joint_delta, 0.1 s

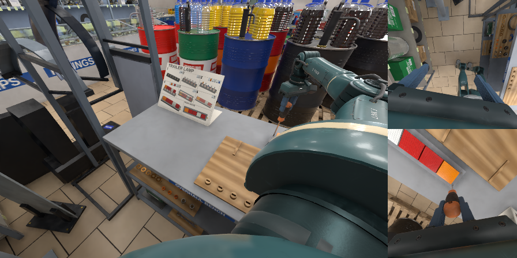R joints 34 86 -28 44 -96 92 159, 278 -765 204, -1 -1 -100, 40 92 -1, 31. L joints 144 61 -115 92 117 -112 31, 401 360 463, 0 -1 -100, 0 -100 1, 110. Torso joints 406. Base. Head -40 40. Camera 94 -55 583, 58 -49 -65, -64 -77 0

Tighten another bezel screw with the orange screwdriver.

R517492503492480511296491 E500500
